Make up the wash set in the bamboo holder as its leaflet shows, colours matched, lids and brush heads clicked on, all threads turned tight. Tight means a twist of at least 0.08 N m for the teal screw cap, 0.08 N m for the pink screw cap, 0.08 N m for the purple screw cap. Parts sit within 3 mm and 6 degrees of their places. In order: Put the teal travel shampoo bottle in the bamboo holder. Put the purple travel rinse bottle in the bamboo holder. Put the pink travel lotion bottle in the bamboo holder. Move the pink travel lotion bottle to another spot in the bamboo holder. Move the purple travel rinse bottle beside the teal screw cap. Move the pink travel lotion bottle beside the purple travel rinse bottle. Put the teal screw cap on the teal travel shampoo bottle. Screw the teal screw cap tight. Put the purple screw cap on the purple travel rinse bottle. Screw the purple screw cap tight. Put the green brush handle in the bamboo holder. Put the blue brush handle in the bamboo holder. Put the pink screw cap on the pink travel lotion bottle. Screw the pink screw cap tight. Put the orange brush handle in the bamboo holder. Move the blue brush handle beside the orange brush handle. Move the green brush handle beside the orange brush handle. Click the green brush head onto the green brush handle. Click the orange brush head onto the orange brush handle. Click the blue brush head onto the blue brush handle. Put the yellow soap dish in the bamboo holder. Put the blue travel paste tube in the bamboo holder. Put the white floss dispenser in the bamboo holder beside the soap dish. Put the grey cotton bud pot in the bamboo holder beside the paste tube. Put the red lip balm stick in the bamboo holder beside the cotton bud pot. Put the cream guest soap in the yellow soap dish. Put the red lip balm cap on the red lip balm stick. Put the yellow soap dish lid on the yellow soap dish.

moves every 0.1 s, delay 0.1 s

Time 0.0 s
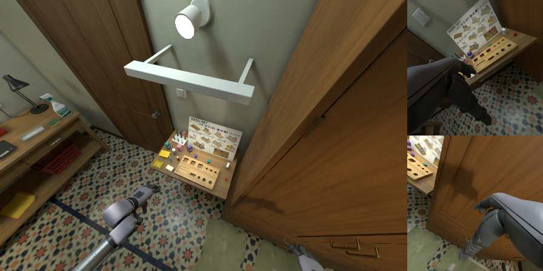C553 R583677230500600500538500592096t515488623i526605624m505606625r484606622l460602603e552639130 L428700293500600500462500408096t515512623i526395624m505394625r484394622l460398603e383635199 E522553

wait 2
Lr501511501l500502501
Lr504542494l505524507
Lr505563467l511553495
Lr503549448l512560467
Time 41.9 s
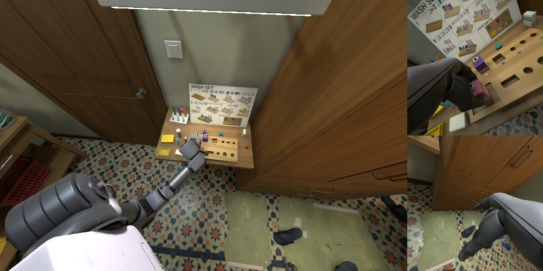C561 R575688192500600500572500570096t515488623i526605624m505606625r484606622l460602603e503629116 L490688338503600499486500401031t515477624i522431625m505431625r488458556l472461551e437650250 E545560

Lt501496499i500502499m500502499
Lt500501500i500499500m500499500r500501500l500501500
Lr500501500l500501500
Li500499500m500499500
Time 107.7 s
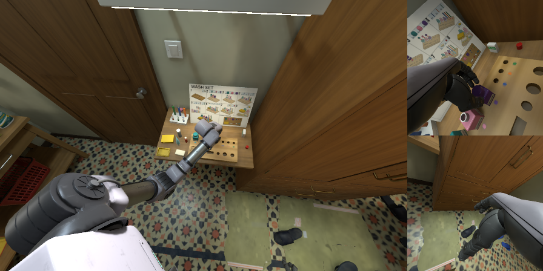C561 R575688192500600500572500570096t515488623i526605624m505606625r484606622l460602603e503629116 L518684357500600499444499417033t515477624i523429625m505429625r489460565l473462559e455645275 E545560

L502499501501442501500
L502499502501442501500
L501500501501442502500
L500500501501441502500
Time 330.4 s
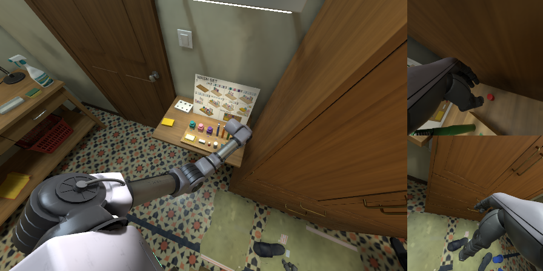C560 R577694194500600500571500570096t515488623i526605624m505606625r484606622l460602603e505635117 L562692351499600500412500453031t515476624i522430625m505430625r489460566l473462560e487636280 E545560

L499531502500503499500
L498517501
L499509501
hold
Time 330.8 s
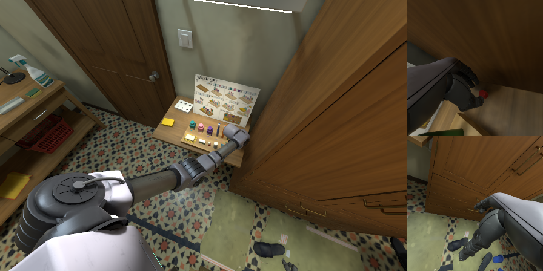C560 R577694194500600500571500570096t515488623i526605624m505606625r484606622l460602603e506635117 L562703351500600500410500457031t515476624i522430625m505430625r489460566l473462560e488633284 E545560

hold
hold
hold
hold
L499507500500501500500
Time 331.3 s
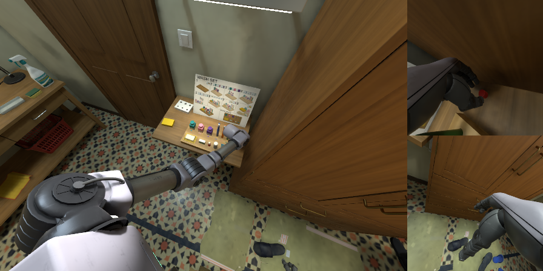C560 R577694194500600500571500570096t515488623i526605624m505606625r484606622l460602603e506635117 L562703351500600500410500457031t515476624i522430625m505430625r489460566l473462560e488633285 E545560

L499513499
L499516499
L500514500t500499500i500502500m500501500
L500510500t500496500i500505500m500504500
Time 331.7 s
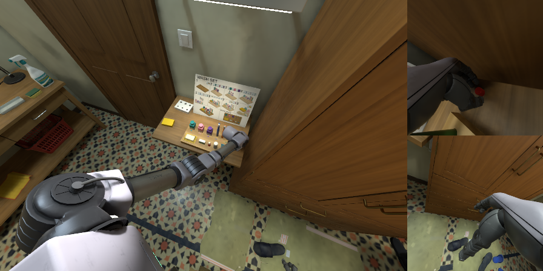C560 R577694194500600500571500570096t515488623i526605624m505606625r484606622l460602603e506635117 L562708351500600500409500458031t515476624i522431625m505430625r489460566l473462560e489631286 E545560

L500505500m500504500
Lt500496500i500505500m500505500
Lt500497500i500505500m500505500
Lt500497500i500505500m500505500
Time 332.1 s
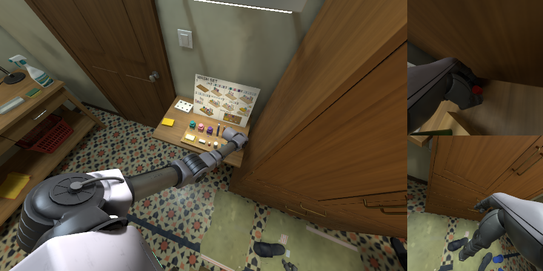C560 R577694194500600500571500570096t515488623i526605624m505606625r484606622l460602603e506635117 L562710351500600500409500458021t515471624i522436625m505436625r489460566l473462560e490629287 E545560

Lt500497500i500505500m500505500
Lt500497500i499505500m500505500
Lt500501500i500501500m500505500
Lt500496499i500503499m500501499
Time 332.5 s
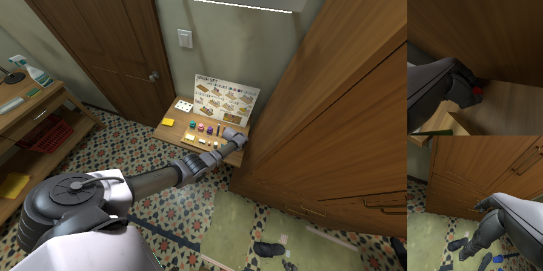C560 R577694194500600500571500570096t515488623i526605624m505606625r484606622l460602603e506635117 L562710351500600500409500458015t515470625i521441626m505441626r489460566l473462560e490629287 E545560

Lt501488497i500505498m500503498r500500497l500500498
Lt501485496i500506498m500503498
Lm500505498r500500497l500500497
L500494501i499508498m500506498r500500497
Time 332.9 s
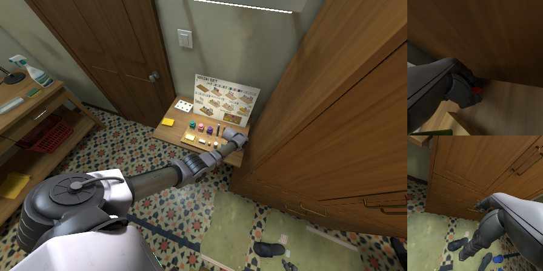C560 R577694194500600500571500570096t515488623i526605624m505606625r484606622l460602603e506635117 L562710351500600500409500458012t515468624i521441626m505441625r489460564l473462558e490629287 E545560

L500483501500499500500r500500497l500500498
L500468500500496500500i499508497r500500497l500500498
L500454499500494500500
L499445499500492500500t502485496i499508497m500506497r500499497l500500498
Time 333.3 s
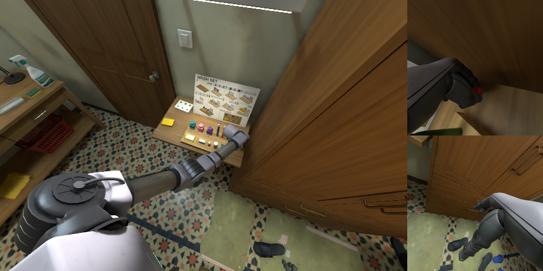C560 R577694194500600500571500570096t515488623i526605624m505606625r484606622l460602603e506635117 L562701351500600500411500454012t515469624i521442626m505442625r489460560l473462555e488633284 E545560

L497441500500491500500t502483495i499509497m500507497l500499498
L490441500500491500500t502482494i499510496m500508496r500499498l500499498
L480444500500491501500r500499498l500499498
L467452500500491501500l500499498
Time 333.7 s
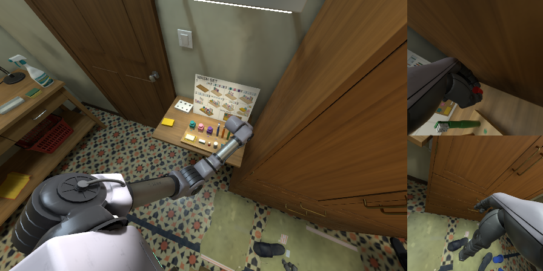C560 R577694194500600500571500570096t515488623i526605624m505606625r484606622l460602603e506635117 L559677351501600501417501444011t515468624i521442625m505442625r488459557l473461553e487637278 E545560

L456463500499491501500r500499499
L446476499499491501500
L440488500499491501500
L439502500499491500500
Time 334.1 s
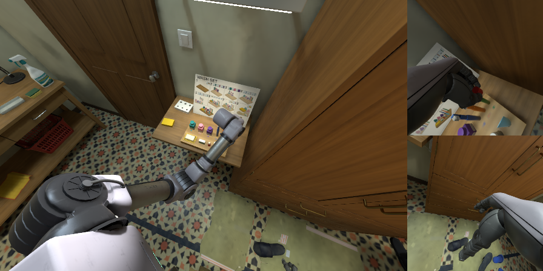C560 R577694194500600500571500570096t515488623i526605624m505606625r484606622l460602603e506635117 L540663351501600501425501433011t515468624i521442625m505442625r488457556l472461551e479643274 E545560

L441513500499491500500
L446526499500491501500
L456539500500492501500
L469546500500492500500
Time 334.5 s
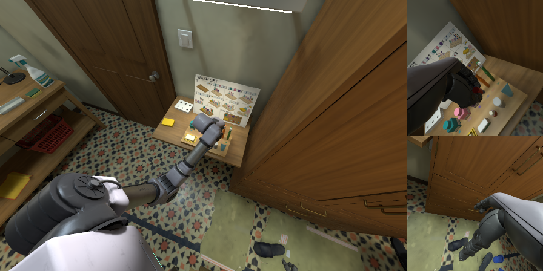C560 R577694194500600500571500570096t515488623i526605624m505606625r484606622l460602603e506635117 L517670350500600501434501425011t515468624i521442625m505442625r488457556l472461551e460651272 E545560

L481548500500492500500
L491540500500494500500
L497531500500496500500
L499519500
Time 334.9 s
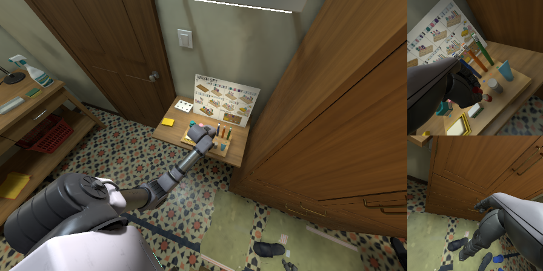C560 R577694193500600500571500570096t515488623i526605624m505606625r484606622l460602603e506635117 L510688350500600500442500419011t515468624i521442625m505442625r488457556l472461551e449654267 E545560

L500510500500499500500
L500504500
hold
hold
